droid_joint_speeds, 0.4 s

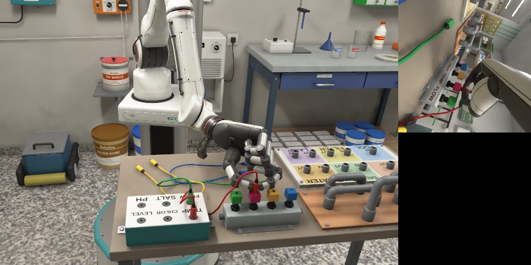R joints -27 34 117 -6 -61 -50, 697 374 100, 95 12 -28, -10 99 7, 0, tips 23 54 153, 26 80 156, 9 64 89, -14 62 79, -31 59 72. Torso joints 526. Base. Camera 1348 288 547, -90 -7 -43, -9 100 3

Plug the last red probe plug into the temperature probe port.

[0.00, -0.03, 0.01, -0.01, 0.05, -0.04, 1.00, 0.000, 0.000, 0.000, 0.000, 0.000, 0.000, 0.000, 0.000, 0.000, 0.000, 0.000, 0.000, 0.000, 0.000, 0.000, 0.001, 0.000, 0.000, 0.000]
